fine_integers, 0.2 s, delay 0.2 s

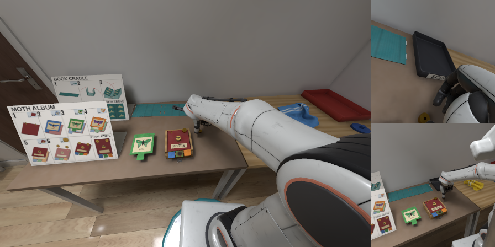R 548 102 42, 1 0 -100, 90 -44 1, 18, tips 24 39 155, 24 95 156, 9 62 105, -14 57 94, -31 56 84. Base. Camera 22 161 594, 71 4 -70, 6 -100 0
54775,10154,4196,26621,16578,212,1780,2418,3915,15466,2433,9458,15623,921,6192,10499,-1378,5724,9363,-3075,5630,8375,0,0,0

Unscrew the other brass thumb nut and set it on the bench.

53868,11638,8040,28151,13818,186,1796,2425,3920,15466,2429,9470,15628,921,6199,10452,-1381,5706,9328,-2978,5531,8426,-11,-16,-2
